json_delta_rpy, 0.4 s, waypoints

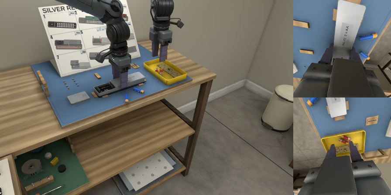R 268 -185 114, 1 0 -100, 100 0 1, 45. L 272 7 43, 0 0 -100, -100 0 0, 53. Base. Camera -412 356 530, 65 -47 -60, -56 -83 4

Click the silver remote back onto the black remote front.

{"right": {"position": {"x": 0.2, "y": -0.2, "z": -0.1}, "rotation": {"roll": -0.1, "pitch": 0.0, "yaw": 0.0}}, "left": {"position": {"x": 0.2, "y": -0.2, "z": -9.9}, "grip": 0.46}}
